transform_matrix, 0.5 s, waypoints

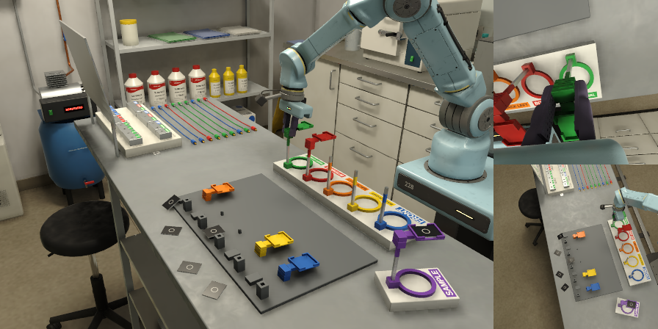R 458 -281 150, 14 1 -99, 0 -100 -1, 23. Base. Camera 1141 680 612, -45 -78 -44, -87 50 -1
matrix: 0.990 0.004 0.139 0.458 0.003 -1.000 0.007 -0.281 0.139 -0.007 -0.990 0.150; gripper: 0.023
base: 0.000 0.000 0.000

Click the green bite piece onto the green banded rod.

matrix: 0.990 0.004 0.138 0.459 0.005 -1.000 -0.001 -0.281 0.138 0.001 -0.990 0.149; gripper: 0.038
